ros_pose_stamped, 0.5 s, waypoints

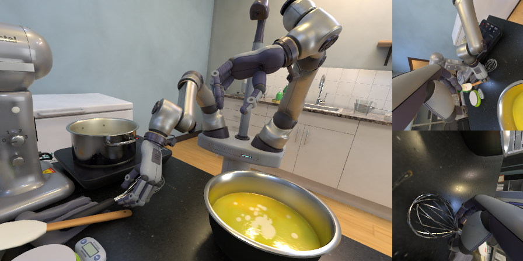R 765 -92 832, 40 -54 -75, 49 81 -32, 47, tips 16 20 137, 25 83 138, 5 83 138, -15 83 134. L 685 139 1109, 63 -4 -77, -5 99 -9, 39, tips 16 -23 137, 25 -79 138, 6 -80 138, -14 -80 134. Camera 1104 274 1171, -85 -44 -29, -48 87 9
right_pose: {position: {x: 0.7649, y: -0.0925, z: 0.8319}, orientation: {x: 0.198, y: 0.913, z: -0.235, w: 0.267}}
right_gripper: {position: 0.0468}
right_thumb: {thumb_x: 0.0165, thumb_y: 0.0200, thumb_z: 0.1365}
right_index: {index_x: 0.0254, index_y: 0.0830, index_z: 0.1380}
right_middle: {middle_x: 0.0055, middle_y: 0.0835, middle_z: 0.1376}
right_ring: {ring_x: -0.0147, ring_y: 0.0835, ring_z: 0.1339}
left_pose: {position: {x: 0.6851, y: 0.1393, z: 1.1086}, orientation: {x: -0.038, y: 0.941, z: -0.033, w: 0.336}}
left_gripper: {position: 0.0395}
left_thumb: {thumb_x: 0.0162, thumb_y: -0.0235, thumb_z: 0.1367}
left_index: {index_x: 0.0250, index_y: -0.0791, index_z: 0.1380}
left_middle: {middle_x: 0.0055, middle_y: -0.0798, middle_z: 0.1376}
left_ring: {ring_x: -0.0144, ring_y: -0.0804, ring_z: 0.1336}

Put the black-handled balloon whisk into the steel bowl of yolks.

right_pose: {position: {x: 0.7648, y: -0.0923, z: 0.8319}, orientation: {x: 0.198, y: 0.913, z: -0.235, w: 0.267}}
right_gripper: {position: 0.0164}
right_thumb: {thumb_x: 0.0165, thumb_y: 0.0370, thumb_z: 0.1366}
right_index: {index_x: 0.0246, index_y: 0.0704, index_z: 0.1380}
right_middle: {middle_x: 0.0055, middle_y: 0.0661, middle_z: 0.1376}
right_ring: {ring_x: -0.0140, ring_y: 0.0697, ring_z: 0.1340}
left_thumb: {thumb_x: 0.0164, thumb_y: -0.0234, thumb_z: 0.1367}
left_index: {index_x: 0.0248, index_y: -0.0793, index_z: 0.1381}
left_middle: {middle_x: 0.0055, middle_y: -0.0799, middle_z: 0.1376}
left_ring: {ring_x: -0.0143, ring_y: -0.0804, ring_z: 0.1335}
